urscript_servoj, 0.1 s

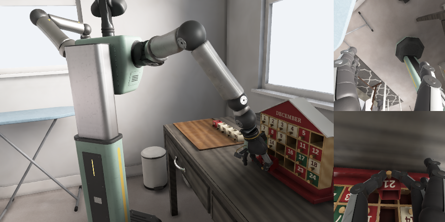R joints 72 134 -136 93 -7 7 4, -18 -745 839, 26 -29 -92, 67 74 -4, 7, tips 0 -14 145, 23 78 145, 0 11 146, -23 77 145. L joints 8 132 0 125 -70 39 -141, 359 430 1197, 0 0 -100, 0 -100 0, 126, tips 0 76 145, 23 -74 147, 0 -74 147, -23 -74 147. Torso joints 793. Base. Camera -940 -756 1303, 88 41 -24, 40 -91 -5
servoj([1.2511, 2.3418, -2.3738, 1.6227, -0.1300, 0.1177, 0.0643]) # right
rq_move(242) # right
set_thumb([0.000, -0.014, 0.145]) # right
set_index([0.023, 0.078, 0.145]) # right
set_middle([0.000, 0.011, 0.146]) # right
set_ring([-0.023, 0.077, 0.145]) # right
servoj([0.1358, 2.3101, 0.0067, 2.1742, -1.2250, 0.6825, -2.4643]) # left
rq_move(0) # left
set_thumb([0.000, 0.076, 0.145]) # left
set_index([0.023, -0.074, 0.147]) # left
set_middle([0.000, -0.074, 0.147]) # left
set_ring([-0.023, -0.074, 0.147]) # left
set_torso([0.793])
set_base([0.000, 0.000, 0.0000])

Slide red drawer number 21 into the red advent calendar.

servoj([1.2517, 2.3376, -2.3623, 1.6245, -0.1335, 0.1027, 0.0748]) # right
rq_move(255) # right
set_thumb([0.000, -0.004, 0.141]) # right
set_middle([0.000, -0.005, 0.139]) # right
set_ring([-0.023, 0.077, 0.146]) # right
servoj([0.1344, 2.3105, 0.0077, 2.1739, -1.2247, 0.6825, -2.4638]) # left
set_base([0.000, 0.000, 0.0002])
